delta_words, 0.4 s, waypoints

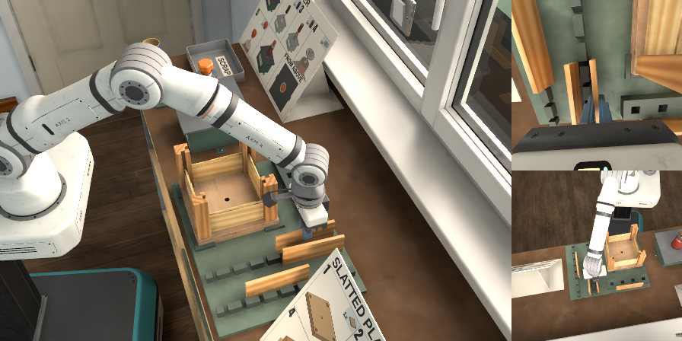R 95 1078 802, 0 100 0, -33 0 94, 7. Camera 1138, -1 73 68, 100 2 0

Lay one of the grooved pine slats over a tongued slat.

R left 24 up 147 away 22 close 7
